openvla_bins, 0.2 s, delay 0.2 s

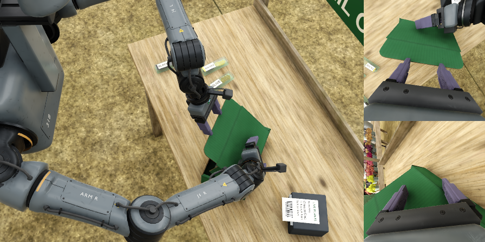R 254 106 1284, 31 -28 91, 30 94 18, 88. L 96 1 1208, 35 57 74, -40 81 -43, 70. Base. Camera 1289, -2 -48 -88

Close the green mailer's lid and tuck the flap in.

128 128 128 128 128 128 238 125 130 136 121 144 119 190 128 128 128
